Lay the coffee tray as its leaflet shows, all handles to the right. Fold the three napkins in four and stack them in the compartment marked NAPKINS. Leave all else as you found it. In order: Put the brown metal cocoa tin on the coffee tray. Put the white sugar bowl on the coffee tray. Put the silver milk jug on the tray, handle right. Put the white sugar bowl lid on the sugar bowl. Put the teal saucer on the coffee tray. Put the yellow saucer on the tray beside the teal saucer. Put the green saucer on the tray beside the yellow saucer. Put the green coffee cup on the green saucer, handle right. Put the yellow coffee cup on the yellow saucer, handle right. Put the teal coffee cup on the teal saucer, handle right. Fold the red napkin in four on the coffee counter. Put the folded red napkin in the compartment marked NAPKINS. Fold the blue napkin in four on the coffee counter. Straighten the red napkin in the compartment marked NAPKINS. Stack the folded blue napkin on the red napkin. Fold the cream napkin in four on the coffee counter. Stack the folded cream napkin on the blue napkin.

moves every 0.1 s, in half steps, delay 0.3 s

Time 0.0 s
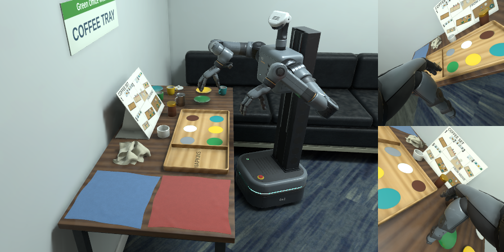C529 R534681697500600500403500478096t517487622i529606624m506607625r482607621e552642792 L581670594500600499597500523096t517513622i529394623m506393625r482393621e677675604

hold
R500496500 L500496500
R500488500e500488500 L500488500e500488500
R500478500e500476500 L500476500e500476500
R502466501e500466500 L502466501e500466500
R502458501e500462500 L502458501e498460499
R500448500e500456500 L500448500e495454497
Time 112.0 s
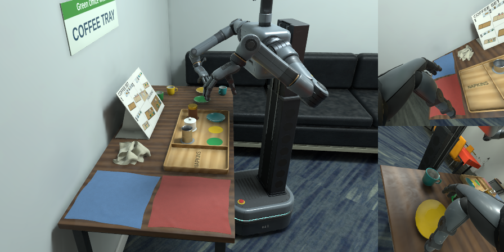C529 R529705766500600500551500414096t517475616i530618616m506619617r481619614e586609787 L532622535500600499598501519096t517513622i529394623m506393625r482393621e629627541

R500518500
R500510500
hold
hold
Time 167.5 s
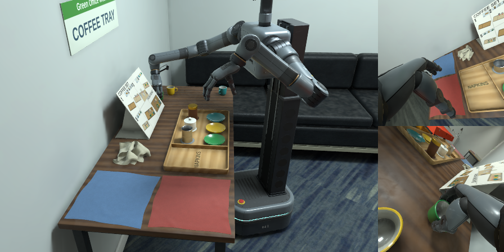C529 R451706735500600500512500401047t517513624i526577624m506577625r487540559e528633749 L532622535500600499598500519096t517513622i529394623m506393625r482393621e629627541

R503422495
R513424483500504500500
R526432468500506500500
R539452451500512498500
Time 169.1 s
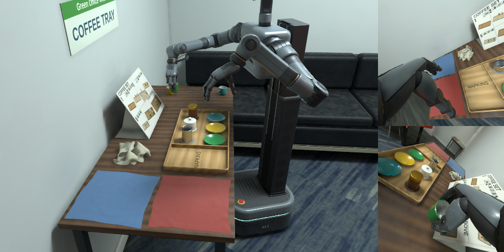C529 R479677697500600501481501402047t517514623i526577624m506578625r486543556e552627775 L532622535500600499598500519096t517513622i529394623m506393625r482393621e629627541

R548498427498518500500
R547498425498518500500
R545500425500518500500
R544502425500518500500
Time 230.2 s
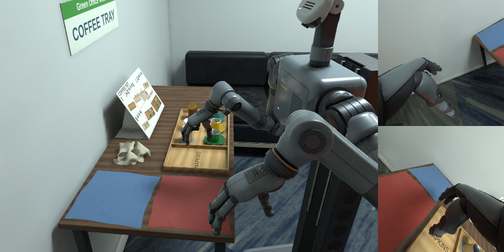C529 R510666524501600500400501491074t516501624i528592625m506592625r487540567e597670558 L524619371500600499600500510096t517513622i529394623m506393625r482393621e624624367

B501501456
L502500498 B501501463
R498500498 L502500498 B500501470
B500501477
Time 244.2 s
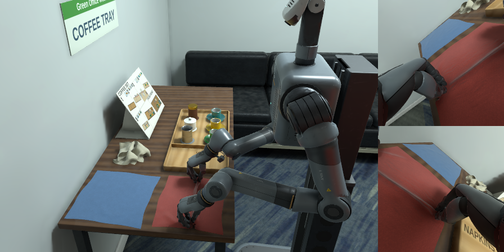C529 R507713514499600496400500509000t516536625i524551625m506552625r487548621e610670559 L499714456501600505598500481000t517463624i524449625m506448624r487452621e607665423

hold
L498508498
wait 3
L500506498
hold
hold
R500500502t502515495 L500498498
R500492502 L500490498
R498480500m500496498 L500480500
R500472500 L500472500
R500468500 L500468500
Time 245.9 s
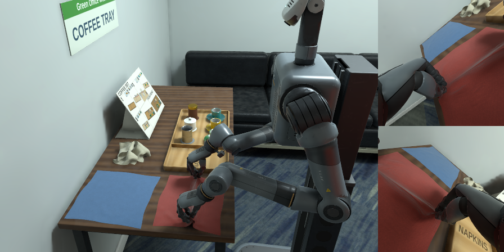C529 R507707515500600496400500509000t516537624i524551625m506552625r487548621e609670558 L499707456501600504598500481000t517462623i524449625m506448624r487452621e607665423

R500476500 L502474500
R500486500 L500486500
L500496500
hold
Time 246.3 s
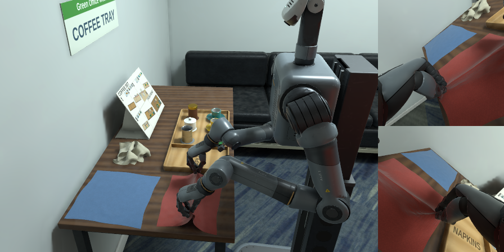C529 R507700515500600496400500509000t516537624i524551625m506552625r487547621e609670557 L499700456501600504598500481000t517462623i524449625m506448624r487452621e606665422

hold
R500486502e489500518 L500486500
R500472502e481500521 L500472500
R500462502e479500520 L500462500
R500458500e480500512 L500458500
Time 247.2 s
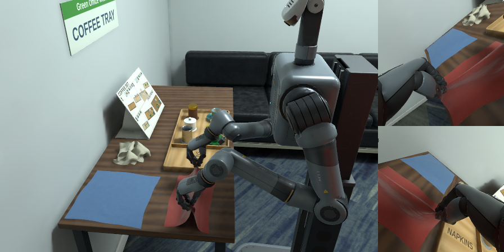C529 R507691515500600496400500509000t516537624i524551625m506551625r487547621e604670561 L499691456501600504598500481000t517462623i524449625m506448624r487452621e604665422

R484460503e455496520 L486460500
R478462504e453496512 L480462501
R472466505 L472466503
R468470505 L468470503
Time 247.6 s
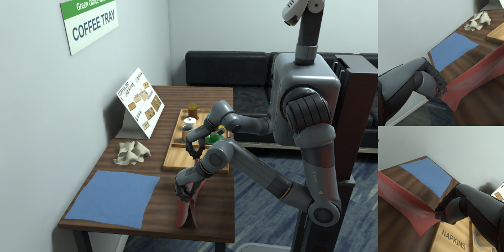C529 R506681515500600496400500508000t516537624i524551625m506551625r487547621e599671561 L498681456501600505598500481000t517462623i524449625m506448624r487452621e599667422

R472478505e464494500 L470478503
R478484504e467492510 L478484502
R489490504e481496507 L488490500498500500500
Re494498503
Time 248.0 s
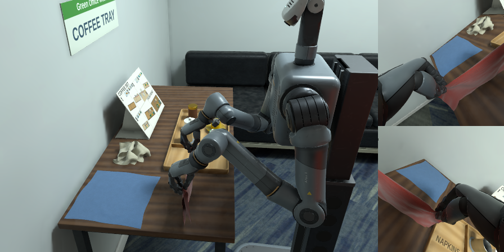C529 R500674516500600496400500508000t516537624i524551625m506551625r487547621e589670561 L492674456501600505598500482000t517462623i524449625m506448624r487452621e588669423

hold
hold
L500500500
hold
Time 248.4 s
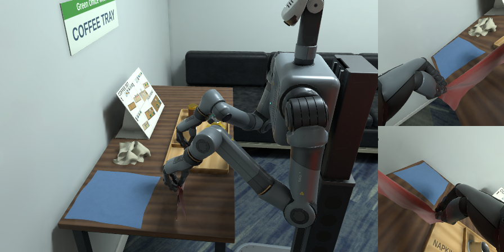C529 R497671517500600496400500508000t516537624i524551625m506551625r487547621e584669563 L489671457501600504598500482000t517462623i524449625m506448624r487452621e583669423

hold
hold
R500500500
hold
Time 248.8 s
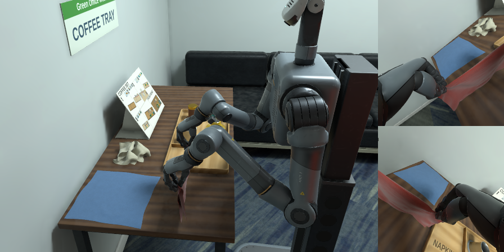C529 R497671517500600496400500508000t516537624i524551625m506551625r487547621e585669563 L489671457501600504598500482000t517462623i524449625m506448624r487452621e584669423

hold
hold
hold
hold
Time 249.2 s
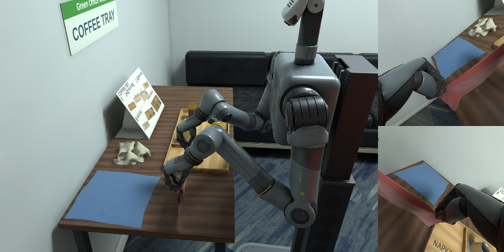C529 R497671517500600496400500508000t516537624i524551625m506551625r487547621e585669563 L489671457501600504598500482000t517462623i524449625m506448624r487452621e583669423

hold
hold
hold
hold
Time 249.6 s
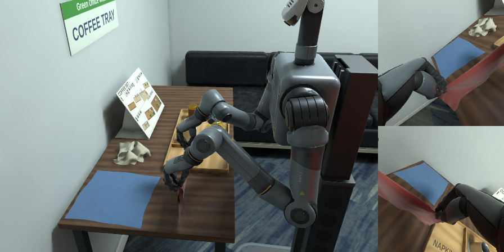C529 R497671517500600496400500508000t516537624i524551625m506551625r487547621e585669563 L489671457501600504598500482000t517462623i524449625m506448624r487452621e583669423

hold
hold
hold
R488502502 L488502500
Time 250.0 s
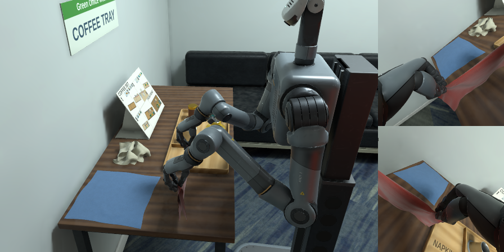C529 R497671517500600496400500508000t516537624i524551625m506551625r487547621e585669563 L489671457501600504598500482000t517462623i524449625m506448624r487452621e584669423

R476506504 L476506502
R466508506 L466508506
R463506506e471492511 L463508506
R462506504e468490514 L463506506
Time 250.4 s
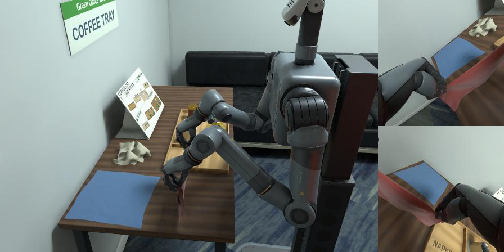C529 R496671517500600496400500508000t516537624i524551625m506551625r487547621e584669563 L488671457501600504598500482000t517462623i524449625m506448624r487452621e583669423

R463506506 L465506506
R463506506 L464508504
R464508504 L464508504
R472516503 L470514503
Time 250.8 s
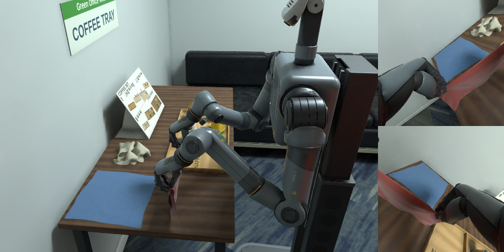C529 R489673518500600496400500508000t516537624i524551625m506551625r487547621e578667564 L480673458501600504598500481000t517462623i524449625m506448624r487452621e576670424

R482522503 L482522503
R502524500 L504526501
R522524498 L522526498
R530524497 L530524495
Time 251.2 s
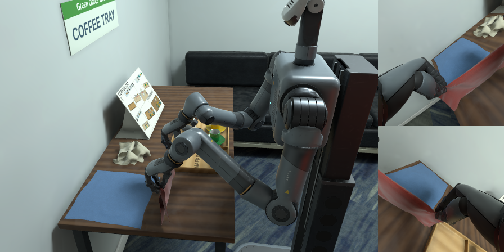C529 R481676519500600496400500508000t516537624i524551625m506551625r487547621e574666563 L473676459501600504598500481000t517462623i524449625m506448624r487452621e570669425

R530524495 L530524495
R528526495 L528526495
R528528497 L528526495
R528526497 L528526497
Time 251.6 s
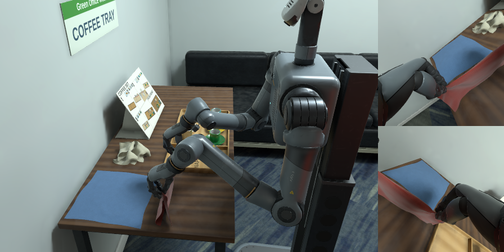C529 R484681518500600496400500508000t516537624i524551625m506551625r487547621e578667564 L476681459501600504598500481000t517462623i524449625m506448624r487452621e575670425

R530524497 L528526497
R530526497 L528524497
R528526495 L528524495
R528524495 L528526495
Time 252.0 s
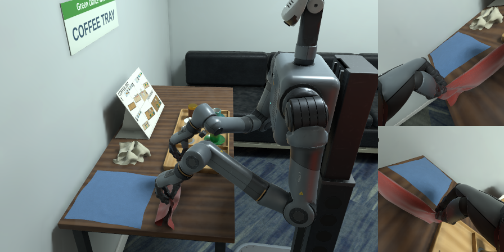C529 R490687517500600496400500508000t516537624i524551625m506551625r487547621e585669565 L482687458501600504598500481000t517462623i524449625m506448624r487452621e584670424

R528526495 L528526495
R528526497 L530526495
R530526497 L530526497
R530526497e526498512 L528526497
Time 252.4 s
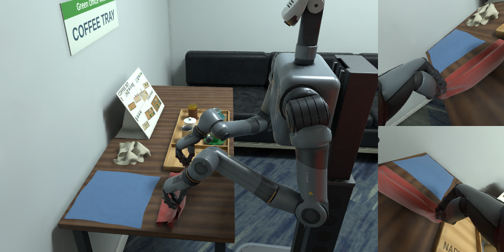C529 R496693516500600496400500508000t516537624i524551625m506551625r487547621e592669566 L488693457501600504598500481000t517462623i524449625m506448624r487452621e593669423

R528524497 L528524495
R528524495 L528526495
R528526497 L528526495
R528526497 L528526495
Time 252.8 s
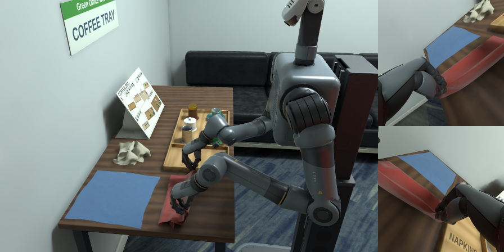C529 R503698516500600496400500508000t516537624i524551625m506551625r487547621e599669568 L495698456501600504598500481000t517462623i524449625m506448624r487452621e601667422

R530526495 L528524495
R530524495 L530524497
R530524497 L532524497
R532520497 L532522495
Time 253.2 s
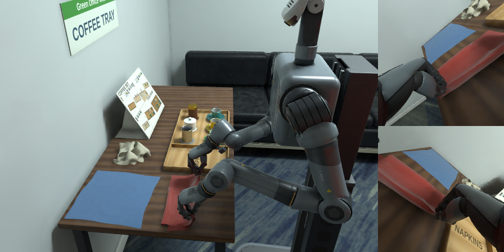C529 R509704515500600496400500508000t516537624i524551625m506551625r487547621e605669569 L501704455501600504598500481000t517462623i524449625m506448624r487452621e608664422

R532518497 L532518495
R528514497 L528514495
R522512498 L522512496
R514508498 L512506498
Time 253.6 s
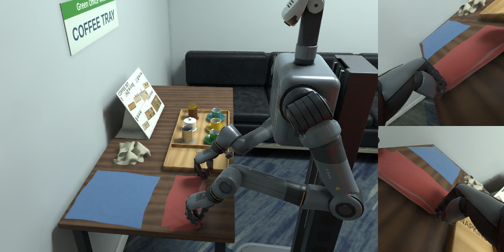C529 R516709514500600496400500508000t516537624i524551625m506551625r487547621e611668570 L508709454501600504598500481000t517462623i524449625m506448624r487452621e616661422

L504502499
hold
hold
hold
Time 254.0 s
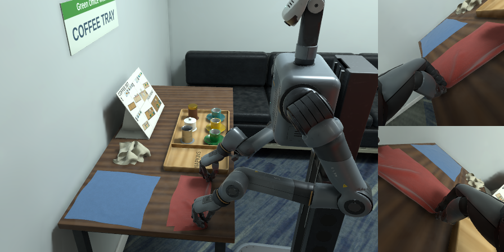C529 R521712513500600496400500508000t516537624i524551625m506551625r487547621e615667570 L513712454501600504598500481000t517462623i524449625m506448624r487452621e621658422

Rt502513496m500497498 L502500500t501491497
R502500500t501506498i500500499m500503500r499507501 L504500499t501497499i500500499m500495501r499494501
R504500499t501492499i501514501m500513500r498517501 L504500499t500510500i501487501m500486501r499484501
R506500501t501482499i502522500m500517500r498525500 L506500499t500519500i502478500m500479501r498476500
R506500501t501481500i502521500m500519500r498520500 L506500499t500519501m500484500r498482500
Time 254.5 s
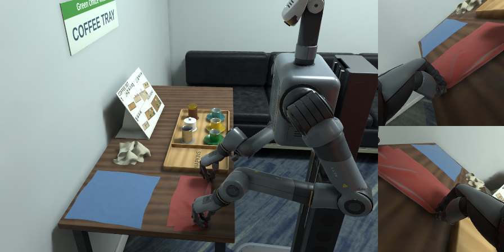C529 R521712513500600496400500508000t516537624i524551625m506551625r487547621e615667570 L513712454501600504598500481000t517462623i524449625m506448624r487452621e621658422

R506500499i501514499 L506500499t500512500i501487499m500490500r499492499
R506500497t500495500r500505500 L506500499r499494499
R506500499 L506500499
R506498499m500501500 L504500501
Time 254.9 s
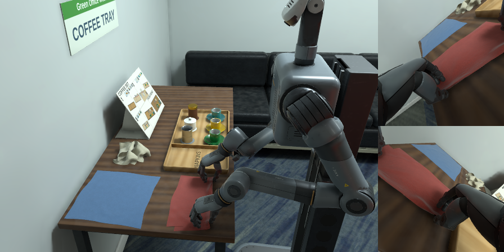C529 R522712513500600496400500508029t517523624i526569626m506568625r485571621e616667570 L514712454501600504598500481031t517477624i526430625m506429625r485430622e622657422

R504498499 L504500501r500499500
R504500499 L504500499
hold
L502500500
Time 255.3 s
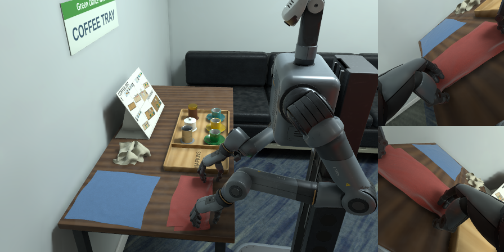C529 R523712513500600496400500508040t517518624i526575625m506575625r485575621e617667570 L515712453501600504598500481040t517481623i526425625m506425625r485425621e623656422

hold
hold
hold
R500492500 L500490500
R500482500e497498505 L500478500
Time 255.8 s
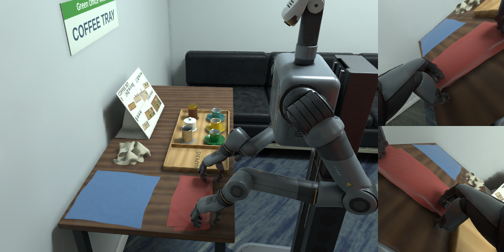C529 R524712513500600496400500508040t517518624i526575625m506575625r485575621e618666570 L516712453501600504598500481040t517482623i526425625m506425625r485425621e624656422

R500476500e495498505 L497468496
R500474502 L495464493
R497472505 L490464488
R495470507 L487468484
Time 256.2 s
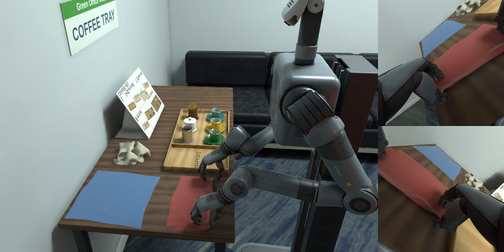C529 R524709513500600496400500508040t517518624i526575625m506575625r485575621e617666571 L516708453501600504598500481040t517482623i526425625m506425625r485425621e624656421

R493470507 L484470480
R492472510 L484470478
R492474512 L482472479
R490474514 L482474479
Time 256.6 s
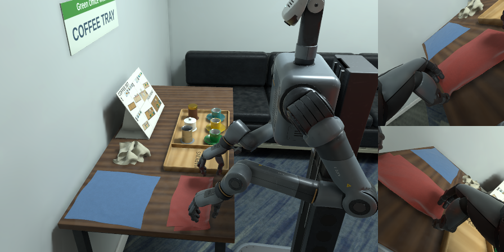C529 R523703514500600496400500508040t517518624i526575625m506575625r485576621e617666571 L513701450501600504598500481040t517482623i526425625m506425625r485425621e622656419

R490474514 L482474479
R492476512 L484474478
R493482509 L487478482
R495486507 L490484488
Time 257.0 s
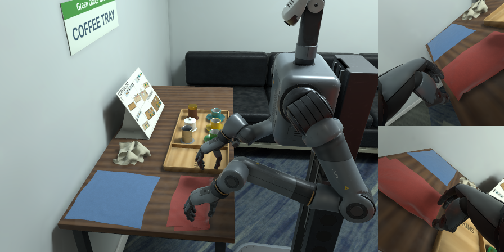C529 R521697517500600495400500508040t517518624i526575625m506575625r485576621e615666571 L509695445501600504598500481040t517482623i526425625m506425625r485425621e618657415

R497492505 L493490493
hold
hold
hold
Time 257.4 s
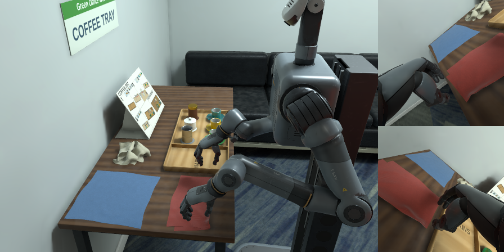C529 R519693518500600496400500508040t517518624i526575625m506575625r485576621e614667572 L507691442501600504598500481040t517482623i526425625m506425625r485425621e615658413

Rt500499500i500502500
Rt500493501i501509501m500505501r500494498
Rt500482501i502517501m500516501r502480487
Rt500475499i502525499m500525500r502465464
Rt500476497i502522497m500525499r502472456
Rm500517498r500487465
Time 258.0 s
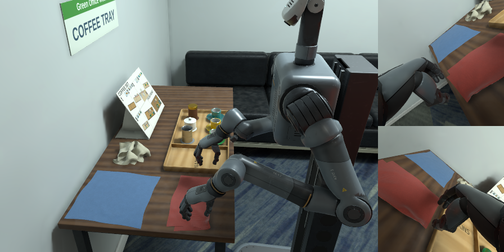C529 R519693518500600496400500508044t517517624i526578625m506576625r485574621e613667572 L506690442501600504598500481040t517482623i526425625m506425625r485425621e614658413

Rm500508499r500499481
Rr500501491
hold
hold
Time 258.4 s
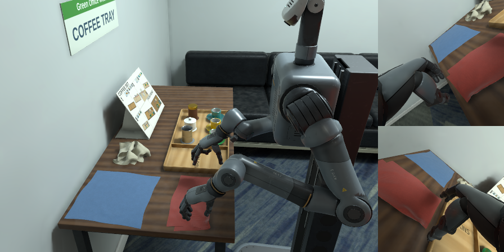C529 R519693518500600496400500508096t517489622i529605624m506604625r487539576e613667572 L506690442501600504598500481040t517482623i526425625m506425625r485425621e614658413

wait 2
Lt500502501i500497501m500499500
Lt500510502i501488502m500492501r501508497
Lt500521501i502477501m500481502r502528480
Lt500526498i502476498m500473500r502534460
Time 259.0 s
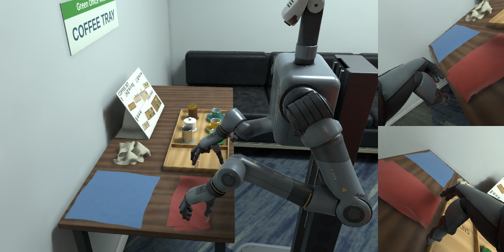C529 R519693518500600496400500508096t517487622i529606623m506607624r487540567e613667572 L506690442501600504598500481040t517482623i526425625m506425625r485425621e614658413

Lt501521496m500477498r501523454
Li501492497m500486498r500508468
Lr500500486
Lr500500495
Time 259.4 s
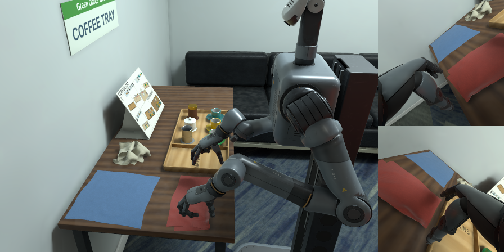C529 R519693518500600496400500508096t517487622i529606623m506607624r487540567e613667572 L506690442501600504598500481088t516505624i528400626m506402626r487457590e614658413

hold
hold
hold
hold
hold
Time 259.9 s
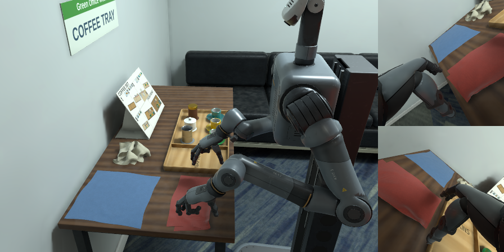C529 R519693518500600496400500508096t517487622i529606623m506607624r487540567e613667572 L506690442501600504598500481096t517513621i529398625m506393625r487460567e614658413

hold
R496500501t500511502i499491502m500496500 L496502501t500488502i500502500m500504500
R490502500t500516502i499486502m500490500 L490502504t500483502i499507500m500510500
R484502501t500517501i499485501m500488500 L487504506t499482502i499509500m500512500
R482502501t500513500i499489500m500488500 L485506509t500486501i499507499m500512500
R480502501502500500500t500512500i499490500m500488500 L481504509500502500500t500486500i499507499m500512500
R478502502t500514500i499489500m500488500 L480504512t500487500i499509499m500512500
R474504502t500516500i499489500m500488500 L476506512t500487500i499510500m500512500
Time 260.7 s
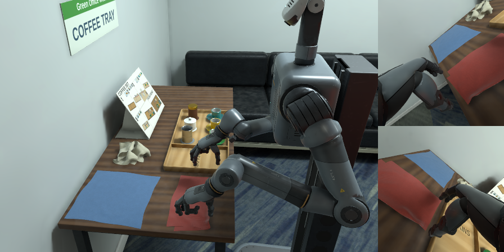C529 R517693519500600496400500508077t517502624i528593625m506598624r487540567e612667571 L505691443501600504598500481077t517498624i528406626m506402625r487460567e612659413

R472504503502498502500t500512500i499489500m500488500 L474508513498500500500t500490500i499511500m500512500
R468506503t500509500i499488500m500488500e470502503 L472508515t500491500i499512500m500512500
R464504504t500501500i499494500m500488500e466502502 L469508518498502500500t500498500i499512500m500512500
R462506504502498500500t500502500i499494500m500495500 L465508518t500497500i499506500m500505500
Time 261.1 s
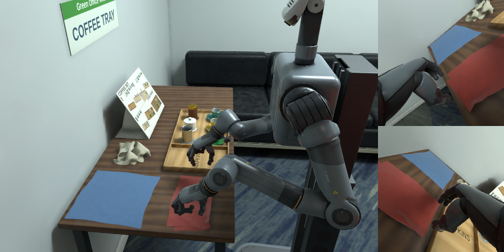C529 R512694519500600497400500508047t517518624i526579625m506583625r487540567e607668570 L500692445501600504598500480049t517482624i527417625m506417625r487460567e607661413

R462506502t500502500m500495500 L462510517498502502500t500497500i499506500m500506500
R460508503t500502499i500497499m500499499r500500499 L462512517t500497499i500502499m500502499
R460510503502498500500t500506499i500495499m500496499r500500497 L465514518498502500500t500493498i500504499m500504499r500500498
R464516502t500499500i500499500m500499500r500500499 L469518518t500499500i500502500m500501500r500499500
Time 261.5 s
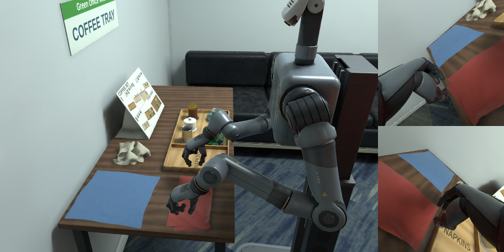C529 R505695520500600498400500506028t517525624i526569625m506569625r487540567e600669570 L493694449501600502598499479028t517475624i526430625m506431625r487460567e599665415

R466522504t500503500i500498500m500498500 L470522517t500497500i500503500m500502500r500499499
R474524504500500502500t500499501i500502501m500500501r500500502 L476526512t501494499i500504500m500504499r500500497
R484526503i500502500 L483528509t500502500i500499500m500499500r500500501
R490528500 L489528506m500498501
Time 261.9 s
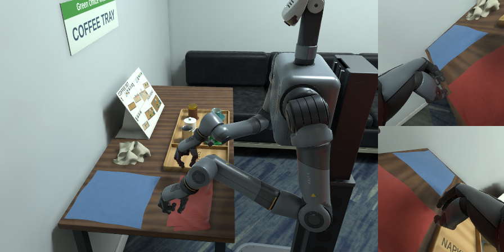C529 R496698520500600500400500505020t517529623i525564624m506566624r487540565e593669569 L485698452501600501598499478019t517470623i525434624m506434624r487460566e590667417

R494526499t500499500 L493526505m500498501r500500502
R496524501 L496524503
R496522501 L498522502
R496518501 L498520502
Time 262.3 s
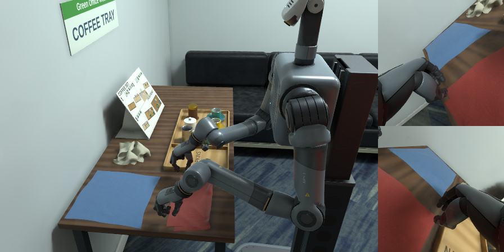C529 R492704521500600500400500505022t517528624i525566625m506567625r487540567e591669569 L481704455501600501598499478019t517470623i525435624m506434624r487460566e587668419

R498516500 L498518500
R498512500 L496512501
R498510500 L498508500
L500506500
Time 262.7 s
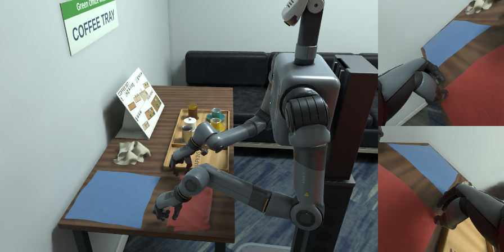C529 R491709521500600500400500505023t517527624i525566625m506567625r487540567e591669568 L480709455501600501598500478022t517472623i525434624m506434625r487460567e587668419

hold
hold
hold
L500500500
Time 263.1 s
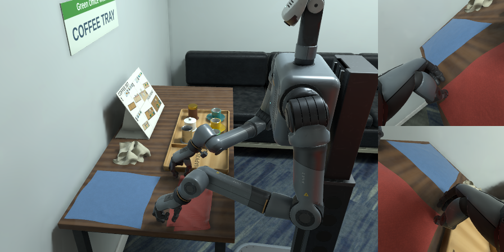C529 R490711521500600500400500505023t517527624i525566625m506567625r487540567e591669568 L480711455501600501598500478022t517472623i525434624m506434625r487460567e587668420

R500504500 L500502500
R500506500 L500504500
R500504500 L500506500
R500504500 L500506500
R500506500 L500506500
